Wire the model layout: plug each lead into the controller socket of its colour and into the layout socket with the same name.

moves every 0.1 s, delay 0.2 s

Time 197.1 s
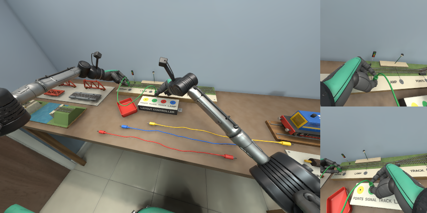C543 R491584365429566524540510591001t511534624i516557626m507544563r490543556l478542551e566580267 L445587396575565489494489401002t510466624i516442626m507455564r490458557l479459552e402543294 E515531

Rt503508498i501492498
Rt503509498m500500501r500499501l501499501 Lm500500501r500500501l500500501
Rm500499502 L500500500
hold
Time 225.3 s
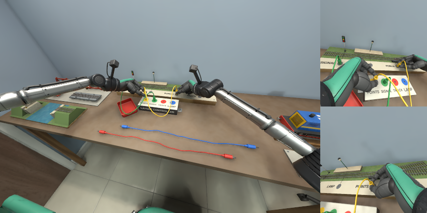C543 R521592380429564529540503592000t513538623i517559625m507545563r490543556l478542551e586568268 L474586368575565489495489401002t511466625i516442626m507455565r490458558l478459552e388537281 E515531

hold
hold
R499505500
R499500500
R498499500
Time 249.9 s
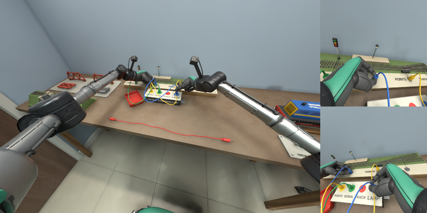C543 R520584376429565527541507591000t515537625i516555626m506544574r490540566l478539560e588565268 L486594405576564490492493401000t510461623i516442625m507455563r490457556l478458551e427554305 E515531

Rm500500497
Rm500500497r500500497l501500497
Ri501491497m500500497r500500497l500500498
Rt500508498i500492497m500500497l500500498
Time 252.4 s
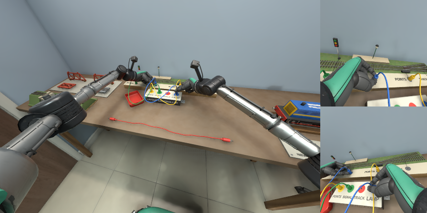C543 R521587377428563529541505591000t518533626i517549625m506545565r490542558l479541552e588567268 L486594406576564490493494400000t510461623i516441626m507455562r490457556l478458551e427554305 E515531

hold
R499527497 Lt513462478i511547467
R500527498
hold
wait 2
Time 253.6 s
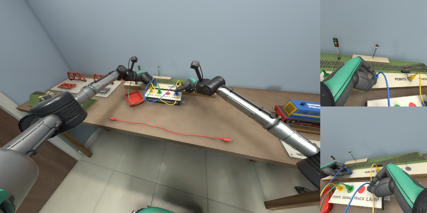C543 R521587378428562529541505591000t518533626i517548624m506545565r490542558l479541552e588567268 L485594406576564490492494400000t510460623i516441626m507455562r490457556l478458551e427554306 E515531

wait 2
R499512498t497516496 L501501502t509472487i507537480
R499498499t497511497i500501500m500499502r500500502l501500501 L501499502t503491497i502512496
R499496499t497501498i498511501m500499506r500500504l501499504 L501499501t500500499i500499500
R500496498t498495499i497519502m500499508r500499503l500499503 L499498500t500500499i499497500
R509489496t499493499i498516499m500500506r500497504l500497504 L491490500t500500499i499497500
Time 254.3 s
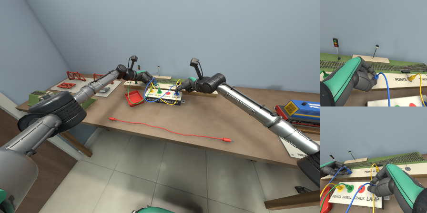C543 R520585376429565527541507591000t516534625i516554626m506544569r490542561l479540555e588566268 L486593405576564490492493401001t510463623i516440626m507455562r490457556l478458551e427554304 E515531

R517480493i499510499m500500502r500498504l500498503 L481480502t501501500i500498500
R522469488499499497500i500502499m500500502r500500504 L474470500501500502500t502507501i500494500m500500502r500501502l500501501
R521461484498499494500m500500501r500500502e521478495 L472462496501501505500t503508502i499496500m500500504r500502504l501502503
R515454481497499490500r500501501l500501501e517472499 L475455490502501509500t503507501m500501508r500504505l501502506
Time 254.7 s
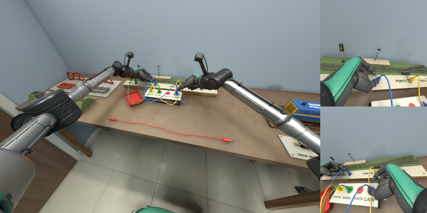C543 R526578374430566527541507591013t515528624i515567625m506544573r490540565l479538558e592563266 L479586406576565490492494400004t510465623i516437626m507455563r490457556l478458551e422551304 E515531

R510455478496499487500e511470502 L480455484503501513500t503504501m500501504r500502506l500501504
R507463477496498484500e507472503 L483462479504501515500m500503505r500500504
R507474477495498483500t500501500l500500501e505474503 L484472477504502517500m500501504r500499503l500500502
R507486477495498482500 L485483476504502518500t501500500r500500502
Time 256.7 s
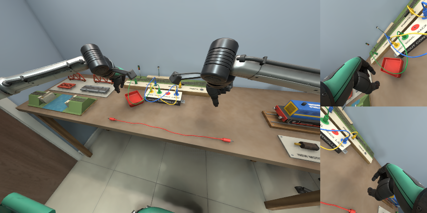C543 R551569326543590496529491595012t515528624i515566625m506544574r490541566l479539560e600532267 L446575357463591517479509403012t515472624i515434626m506457574r490460566l478461559e387534279 E515531

R511524473495499482500e494479502 L486525469504501518500
R512532472495499485500e493481502 L486533469503501515500
R512536473496499488500e491482503 L487536472502501511500
R510533477498500493500e491486503 L490533479501500507500
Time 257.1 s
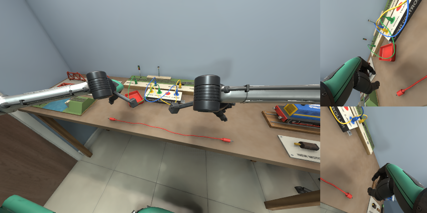C543 R556578316561579492525491596012t515528624i515566625m506544574r490541566l479539560e598523267 L440584346445581522476510403012t515472624i515434626m506457574r490460566l478461559e384537275 E515531

R507527484499500497500e493493503 L492527485
R504515492e497497501 L497515492500500501500
R502506497499500500500
R500500500 L500500500
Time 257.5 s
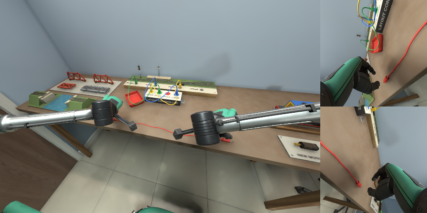C543 R559590309567574491524490597012t515528624i515566625m506544574r490541566l479539560e595519268 L437595339440577523475509404012t515472624i515434626m506457574r490460566l478461559e383539272 E515531

hold
hold
hold
R500508500501500501500 L500506500
R500517500502499501500 L500513499500501500500
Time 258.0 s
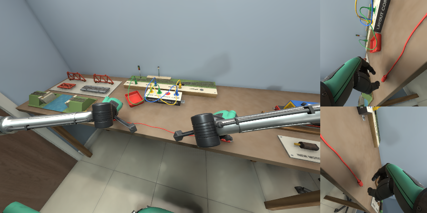C543 R559590309567574490524491597012t515528624i515566625m506544574r490541566l479539560e595519268 L437595339440577523475509404012t515472624i515434626m506457574r490460566l478461559e382539272 E515531

R500523500502499502500 L500518498
R500524499502499502500 L500518498
R500521499502500501500e496509505 L500515499
R500515499 L500510500
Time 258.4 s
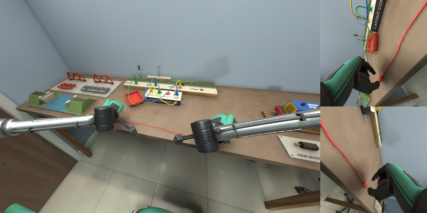C543 R559598309565576493523489597012t515528624i515566625m506544574r490541566l479539560e595524269 L436602339440577523474509404012t515472624i515434626m506457574r490460566l478461559e383541273 E515531

R499507500
L498504500500500500500
Rt505498501 Lt504501501
Rt506497501 Lt505501501
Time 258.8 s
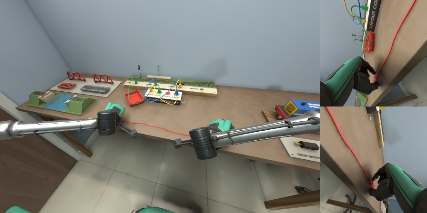C543 R558601310565576494523488597011t511530624i515566625m506544574r490541566l479539560e593525271 L437603339440576524474509404011t512471624i515434626m506457574r490460566l478461559e383541274 E515531

R502503500t506501501i500498500 Lt505499501i501504500
Rt505503501i500496501 Lt504496501i501507500
Ri500496500 Lt504495500
Rt504505500i500495500 Lt504494500i500507500
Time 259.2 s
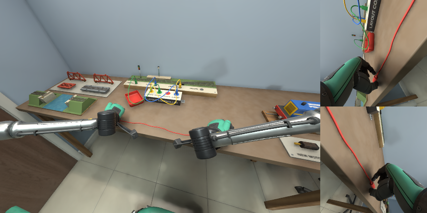C543 R558601309565576494523488597009t511530624i515565625m506544574r490541566l479539560e593525271 L437603339440576524474509404008t511470624i516437626m506457574r490460566l478461559e383541274 E515531

Rt505505500i501494500 Lt504494500i500507500
Rt505505500 Lt504494500i501508499
Rt505505500i501493500 Lt504495499i501506498
Rt504502500i500496499 L499504501t505490497i502511496m500500498r500500498l501500499
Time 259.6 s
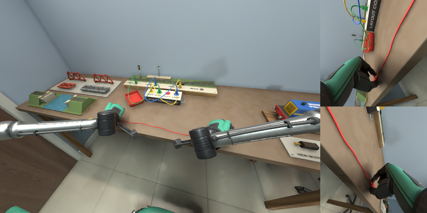C543 R558601310565576494523488597004t511534624i515560626m506544574r490541566l479539560e593525271 L437603339440576524474510404003t511467625i516442627m506457574r490460566l478461559e383541274 E515531

Rt504507498i501491497m500500499r500500499l500500499 Lt505484495i503515494m500500497r500500497l501500497
Rt505513496i502486495m500500497r500500497l501500497 Lt505484495i503516494
Rt505515495i503484494 Lt505483495i503517494m500500497r500500497l501500497
Ri503484494m500500497r500500497l501501497 Lm500500497r500500497
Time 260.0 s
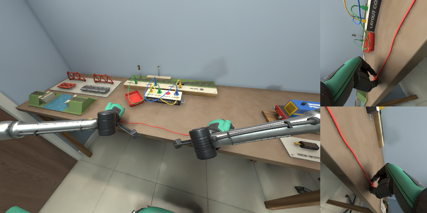C543 R559601310565576494523487596002t511535624i516559626m506544573r491541565l479539559e593525271 L437603339440576524474510404002t512466624i516443626m506456571r490460564l479461557e383541274 E515531

Rt504514496i503483494m500500497r499500497l501500497 Lm500500497l501499498
Rm500500497 Lm501500497r500500497l500500498
Rm500500497r500500497l500500498
R501501500499500501500 L500502500499500499500m500500497r500499497l500500498
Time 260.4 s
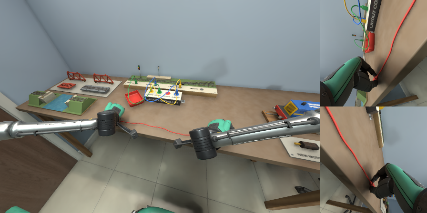C543 R559601310565576495523487596001t512536624i516559626m506544569r490540561l480539555e593525271 L437603339440576525474510404001t511466625i516444626m506456568r490460561l479460554e383541273 E515531

R499491502500500504500m500500497r500501497l500500498 L502491501497501497500
R497478506501501508500 L506478503495501493500m500500497r500499498l500499499
R497468512503501512500t503513496i502486495m500500497r500501498l500501498 L511467506493502489500t504485496i502514495m500499498r500499498l500499499
R497466517503501515500t503508498i501491497m500500497 L516465509492503487500t503490497i501509497m500499498
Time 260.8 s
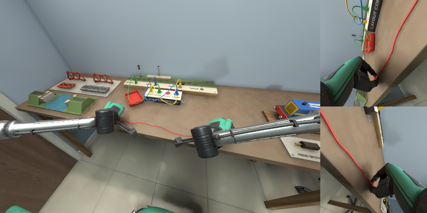C543 R558597310561579495524488596001t512535624i516558626m507544566r490541558l479539553e596523268 L438599339444580522473508404002t512467625i516444626m506456565r490459558l479460552e382540271 E515531

R499470523504502517500t503507498i501492498m500501498r500501499e518489481 L520469512491503485500t503491497i501508497m500499500r499498499l500499500
R501476528504502518500m500501500l500501500 L523475515490503484500r499499500
R502481530504502518500m500500501r499501500l500501501 L524480517490504484500m500500501r500500501e505490510
R503485531504502518500t501509497i501492497 L525483517490504484500t502490498
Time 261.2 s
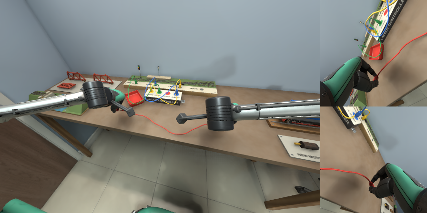C543 R557585320540591498529489595003t513534625i516558626m507545563r490542557l479540551e604519261 L446587344463592513470501405003t513467625i516443626m507455564r490457557l478459552e383537272 E515531

R504486532505502518500t501511497i502490497 L525484517490503484500
R504487532505502519500t501513496i502489496m500500499l500500499 L525486517490503484500
R504488532504501519500t502514496i502488496r500501499 L525486518491503484500t501490497m500501501
R504488532504501518500t502515496i502486495e506504494 L525487518491503484500l500500501
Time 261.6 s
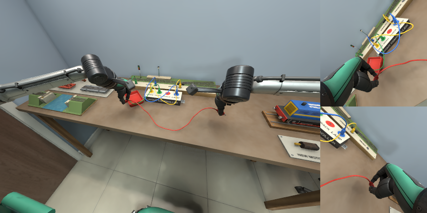C543 R557579335511599503534493594002t512534624i516558626m507545564r490542557l478541552e609522256 L459580352488599499464495407003t513467625i516443626m507455564r490458557l478459552e386534278 E515531

R504488532505502518500t503516495i503485494l500501499 L525487517490504484500
R504488532505502518500 L525487517490504484500
R504489532505502518500i502485494 L525487518490503484500
R504489532505502518500 L525488518491503484500
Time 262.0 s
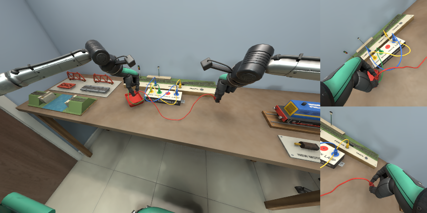C543 R558574349486599509537497593001t511535624i518557626m507545563r490543556l478542551e610524255 L471574359511598484458490410002t512467625i516443626m507456565r490458558l478459553e392533286 E515531

R504489531505502518500 L525488518491503484500
R504489531505502518500e497507505 L525488517490503484500
R504489532505502518500 L525488517490503484500
R504490532504502518500 L526489517491503484500
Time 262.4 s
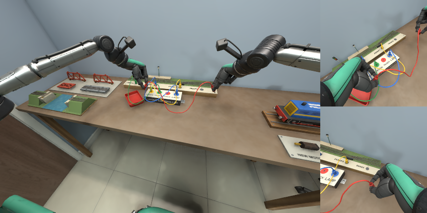C543 R558569360464592514539501592001t511535624i517557626m507545563r490543556l478542551e610528257 L481570365529591472452488413002t512467625i516443626m507456565r490458558l478459553e401534294 E515531

R504493533504502519500 L526492518491503484500
R504498534505502518500 L527497518490503484500e532508518
R503511534505502517500 L529509519490503485500
R502524533504502515500 L529522519492502486500
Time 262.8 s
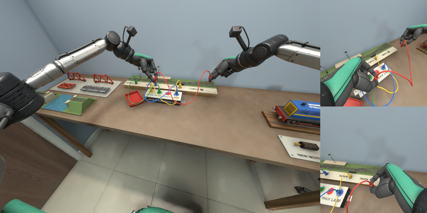C543 R559566375441578520540507591001t511535624i517557626m507545563r490543556l478542551e606534262 L493566372547577457445488417002t512467625i516443626m507456565r490458558l478459553e413537301 E515531

R501537527503502511500 L524536515495501490500i501509497
R500541520502501506500 L517542511497500495500t502488497i502511497m500499499l501500499
R499536512t506516495i502486495 L511536506499500498500t502487496i502512496m500499498r500499499
R499526507501501501500 L507525503500500498500t502486496i503514495
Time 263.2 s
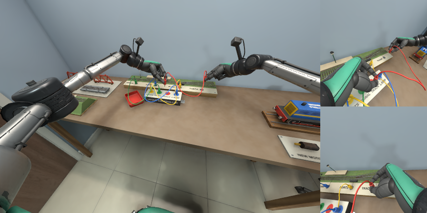C543 R559581387429566524540510591001t511535624i517557626m507545563r490543556l478542551e597545268 L504580379557565449441489420002t512467625i516443626m507455565r490458558l478459552e428546306 E515531

R500513503t505513496i501488496m500501499 L503513502500500499500t502487496i502512495l500499499
R500504501500500500500t504509497i500492497r500500499 Lt502491498i501508498
Rt504508498i501493498m500500501r500499500l501499501 L500499500m500500501
R499500499r500499501 Lr500500501l500501501
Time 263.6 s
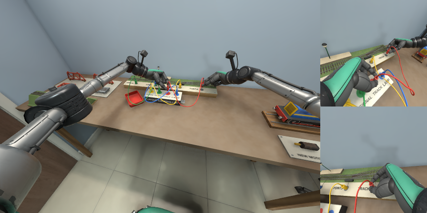C543 R559586389429566524540510591002t512534624i516558626m507545563r490543556l478542551e593549270 L505586380557564449441490420002t511466624i517443626m507455563r490457557l478458551e433549307 E515531

Rt502509498i501493498m500499502e502496500 Li501509497
Rr500500501l501500501
hold
hold
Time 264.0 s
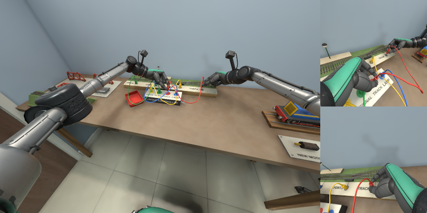C543 R559586389429566524540510591002t513534625i516558626m507544565r490542557l479541552e594548270 L505585380557564449441489420003t511467625i517444626m507455564r490457558l478459552e433549307 E515531

hold
hold
hold
hold
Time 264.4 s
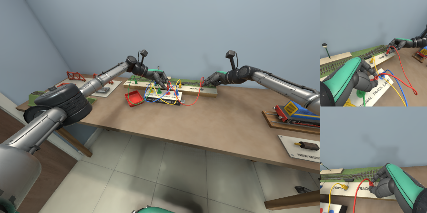C543 R559586389429566524540510591002t513534625i516558626m507544565r490542558l479541552e594548270 L505585380557564449441490420003t511467625i517444626m507455564r490457558l478459552e433549307 E515531

Rt501508497
Lt504490497i500508497m500501501
hold
L500501500499500500500
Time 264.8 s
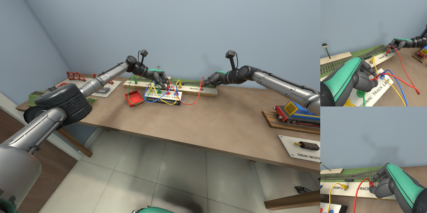C543 R559586389429566524540510591002t512534624i516558626m507544565r490542558l479541552e594548270 L505585380557564449441489420002t511467625i517443626m507455565r490457558l478459552e433549307 E515531

L500502500498500499500
L500503500498500499500
L500503500498500499500
L500504500
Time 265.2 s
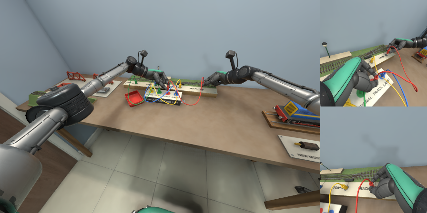C543 R559586389429566524540510591002t512534624i516558626m507544565r490542558l479541552e594548270 L505586380558562448441488420002t513467624i516443626m507456565r490457558l478459552e434550307 E515531

L500505499
L499506499
L499505500t501491498
Rt500508498i501492497 L500499500t503489497i502512496m500500499
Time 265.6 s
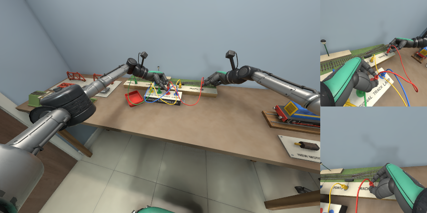C543 R559586389429566524540510591002t512534624i516558626m507544565r490542558l479541552e594548270 L505588380559562447441488420002t513467624i516443626m507456565r490457558l478459552e435550307 E515531

Lt502488497r499500499
Lm500499498l501499499
hold
Lr500500499l500499499
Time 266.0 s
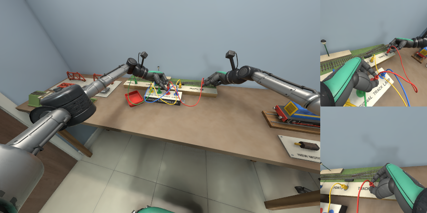C543 R559586389429566524540510591002t511534624i516558626m507544565r490542558l479541552e594548270 L505587380558562447441488420002t514467625i516443626m507456564r490457557l478459552e435550307 E515531

hold
Lt502491497i502509497m500500499
L499497500m500501500l501501500
L499493499i501509497m500501501r500500501l501501501
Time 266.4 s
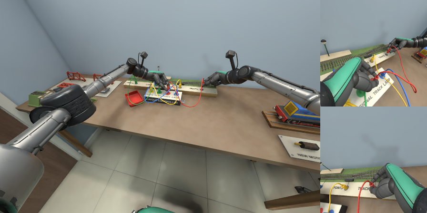C543 R559586389429566524540510591002t510534624i516557625m507544565r490542558l479541552e594548270 L505587380558562447441488420003t514467625i516443626m507455563r490457556l478458551e435550307 E515531

Rt503509498i501493498 L500493499t502491498
hold
hold
hold
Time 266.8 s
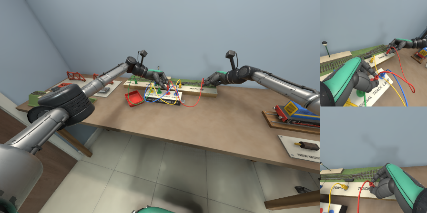C543 R559586389429566524540510591002t511535624i516558626m507544565r490542558l479541552e594548270 L505586380558562447441488420003t514467625i516444626m507456564r490457557l478459552e434550307 E515531

L500499500
hold
L499500500502500498500
L499502500505500495500
L499503500505500495500
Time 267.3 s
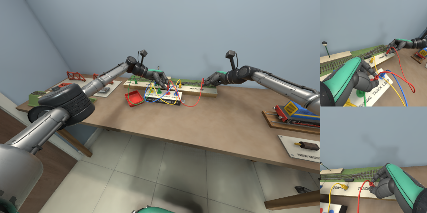C543 R559586389429566524540510591002t511535624i516558626m507544565r490542558l479541552e594548270 L505586380559562448441489420003t514467625i516444626m507456564r490457557l478459552e434550307 E515531

L499503499504500496500
L499504499
L500505499
L500505500
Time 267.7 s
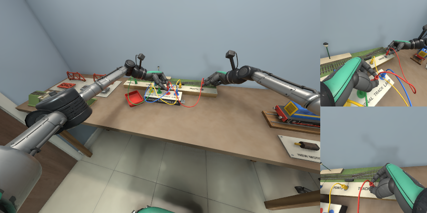C543 R559586389429566524540510591002t511535624i516558626m507544565r490542558l479541552e594548270 L505587380562561452440497420003t514467625i516444626m507456564r490457557l478459552e431553306 E515531

L500505500
Lt502490497m500500501
L500500500t502488497i502511497
Lt501487496i502512496m500499499r500500499
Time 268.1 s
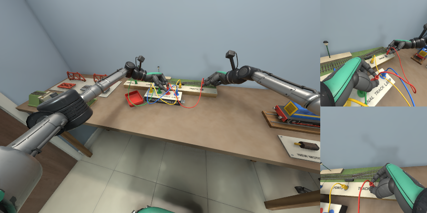C543 R559586389429566524540510591002t511535624i516558626m507544565r490542558l479541552e594548270 L505588380563561452440498420003t515468625i516444626m507456564r490457557l478459552e431554306 E515531

Ll500499499
hold
Li502512496m500500499
hold
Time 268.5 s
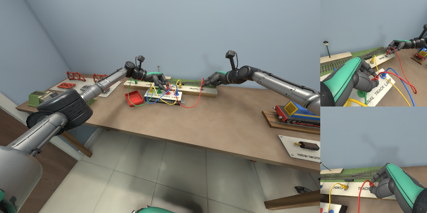C543 R559586389429566524540510591002t511535624i516558626m507544565r490542558l479541552e594548270 L505588380562561452440497420003t514467625i516444626m507455564r490457557l478458551e431553306 E515531

hold
L501502499t503475491i504523489m500500501r500500501l501501501
L500506499t505462482i507536479
L500509499t508453472i510544468
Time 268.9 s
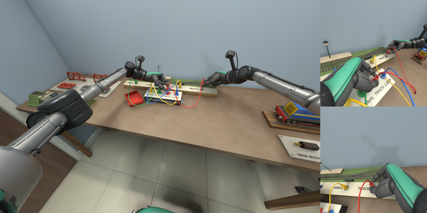C543 R559586389429566524540510591002t511535624i516558626m507544565r490542558l479541552e594548270 L505588380562561452440497420002t514467625i517445626m507455563r490457557l478458551e431553306 E515531

L500510498t508452472r500500499
L500511499m500500499l500499499
L500510500
L500511499i510546468r500499499
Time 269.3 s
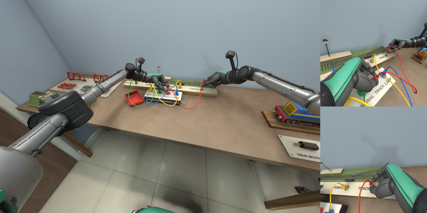C543 R559586389429566524540510591002t511535624i516558626m507544565r490542558l479541552e594548271 L505590380563561452441498420000t515464624i516443626m507455564r490457557l478459552e432555306 E515531

L500512499
L500513500
L500513500
hold
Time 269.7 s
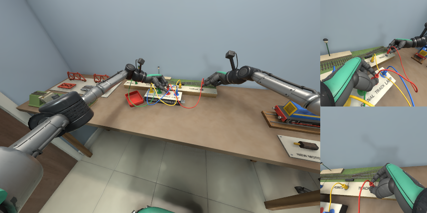C543 R559586389429566524540510591002t511535624i516558626m507544565r490542558l479541552e594549271 L505591380563561452441499420000t516463624i516442626m507455563r490457556l478458551e432555306 E515531

L501513499
hold
hold
L502510499t503458475
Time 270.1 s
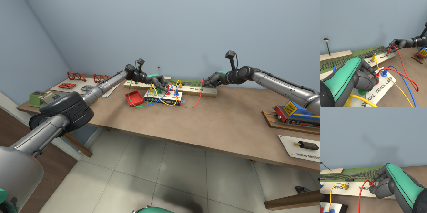C543 R559586389429566524540510591002t511535624i516558626m507544565r490542558l479541552e594549271 L504591380563561452441499419000t519462623i516442626m507455563r490457556l478458551e432555306 E515531

L501503500t502463479i509543473m500500501r500501501l500500501
L500495500t499480491i504525488m500502504r500502503l501502503
L500493500t497501500i500503498m500500506r500501505l501501505
L500492500t498506500i499495499m500501508r500502508l500502504
L502492499t499506500i499494499
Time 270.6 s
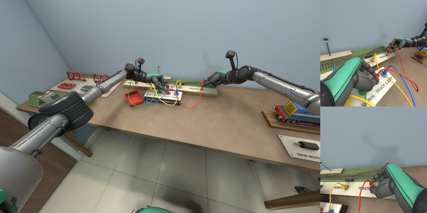C543 R559586389429566524540510591002t511535624i516558626m507544565r490542558l479541552e594548270 L504590380562562452440497420000t517464624i517442626m507456566r490458558l478459553e431554305 E515531

L503494499t500505500i499494500m500501504r500501504l500500502
L503497499t500502501i500498501m499500502r500500502l501500502
Lm499500502
Lt500499500i500501500l500500502
